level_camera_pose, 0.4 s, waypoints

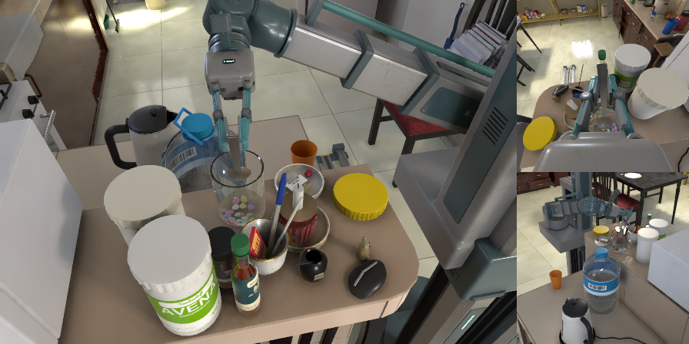R -49 351 403, 5 38 -92, -100 0 -5, 13. Base. Camera 842, -3 72 69, 100 4 0
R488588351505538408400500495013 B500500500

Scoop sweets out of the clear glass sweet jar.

R489601353507535407400500492000
